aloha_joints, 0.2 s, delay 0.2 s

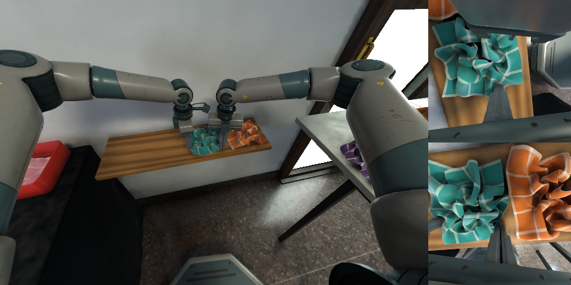R joints 96 27 -105 101 -86 75 -101, 598 -92 14, 0 3 -100, -12 -99 -3, 2. L joints 101 19 -113 94 100 -70 -11, 616 55 14, 1 0 -100, -99 -12 -1, 0. Torso joints 546. Base. Head -6 46. Camera 135 -9 523, 69 -7 -72, -10 -100 0
[1.771, 0.328, -1.970, 1.646, 1.737, -1.224, -0.197, 0.00, 1.682, 0.467, -1.831, 1.758, -1.509, 1.315, -1.755, 0.01, 0.546, 0.000, 0.000, 0.000, -0.099, 0.799]

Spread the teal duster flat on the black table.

[1.772, 0.371, -1.977, 1.676, 1.726, -1.226, -0.210, 0.00, 1.678, 0.464, -1.834, 1.754, -1.509, 1.315, -1.757, 0.00, 0.546, 0.000, 0.000, 0.000, -0.100, 0.799]
